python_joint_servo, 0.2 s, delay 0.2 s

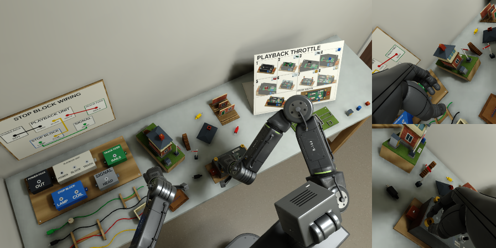R joints 120 22 -131 134 58 -72 133, 418 -88 930, -1 0 -100, 96 -27 -1, 0, tips 5 31 104, 18 49 105, 6 38 58, -8 34 53, -18 34 47. L joints 134 54 -124 120 86 -54 48, 498 173 1082, 1 0 -100, -94 34 -1, 24, tips 13 -21 104, 20 -57 105, 5 -58 105, -8 -34 55, -18 -33 50. Torso joints 701. Base. Camera 130 383 2256, 36 -33 -87, -64 -76 2
right.servo_j([2.096, 0.381, -2.291, 2.337, 1.019, -1.263, 2.326])
right.gripper.move(0.000)
right.move_thumb(0.005, 0.031, 0.104)
right.move_index(0.018, 0.049, 0.105)
right.move_middle(0.006, 0.038, 0.058)
right.move_ring(-0.008, 0.034, 0.053)
right.move_little(-0.018, 0.034, 0.047)
left.servo_j([2.340, 0.943, -2.156, 2.089, 1.505, -0.937, 0.831])
left.gripper.move(0.024)
left.move_thumb(0.013, -0.021, 0.104)
left.move_index(0.020, -0.057, 0.105)
left.move_middle(0.005, -0.058, 0.105)
left.move_ring(-0.008, -0.034, 0.055)
left.move_little(-0.018, -0.033, 0.050)
torso.move(0.701)
base.move(0.000, 0.000, 0.000)

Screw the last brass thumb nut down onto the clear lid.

right.servo_j([2.097, 0.381, -2.291, 2.337, 1.022, -1.264, 2.327])
right.gripper.move(0.005)
right.move_thumb(0.003, 0.027, 0.104)
right.move_index(0.021, 0.053, 0.105)
right.move_middle(0.006, 0.038, 0.057)
left.move_middle(0.005, -0.057, 0.105)
left.move_little(-0.017, -0.033, 0.049)
